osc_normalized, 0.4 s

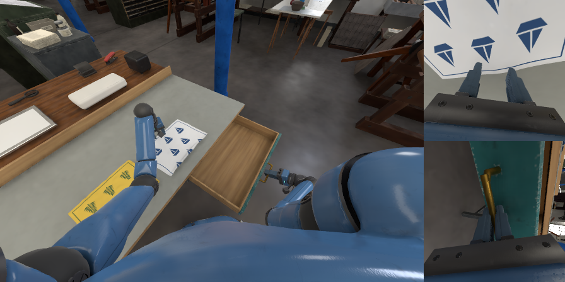R 363 -411 720, 61 62 -50, 35 35 87, 11. L 655 188 890, 20 0 -98, -33 94 -7, 46. Base. Head -11 55. Camera 103 -13 1542, 56 -11 -82, -20 -98 0

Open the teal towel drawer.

[-0.038, -0.045, 0.006, 0.000, 0.000, 0.000, 1.00, 0.000, 0.000, 0.000, 0.000, 0.000, 0.000, 0.02, 0.000, 0.000, 0.000, 0.000, 0.000]
